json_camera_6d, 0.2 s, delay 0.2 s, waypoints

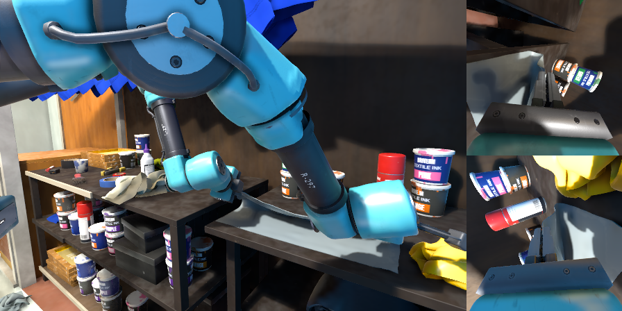R 341 138 518, 57 29 77, -23 96 -18, 2. L 8 111 753, 38 40 83, 29 -91 30, 2. Camera 999, -2 -99 -14
{"right": {"position": [0.341, 0.138, 0.518], "rotation": [0.791, 0.074, -0.607, -0.230, 0.956, -0.184], "gripper": 0.002}, "left": {"position": [0.008, 0.111, 0.753], "rotation": [-0.878, -0.124, 0.462, 0.287, -0.909, 0.302], "gripper": 0.002}}

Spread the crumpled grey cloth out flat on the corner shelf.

{"right": {"position": [0.325, 0.159, 0.497], "rotation": [0.788, 0.073, -0.611, -0.234, 0.954, -0.187], "gripper": 0.000}, "left": {"position": [-0.009, 0.134, 0.731], "rotation": [-0.873, -0.126, 0.472, 0.311, -0.889, 0.337], "gripper": 0.000}}
